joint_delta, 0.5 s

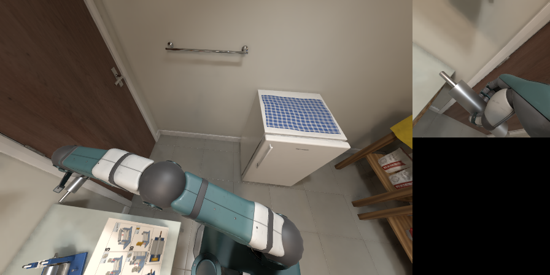R joints -84 56 52 34 1, 122 766 219, -1 2 -100, 11 99 2, 33, tips 15 24 124, 21 72 125, 4 72 125. Torso joints 660. Base. Camera 15 190 803, 59 13 -80, 21 -98 0

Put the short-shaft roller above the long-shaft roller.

R499495507498501485t505542481i499470489m501483493 B500500554
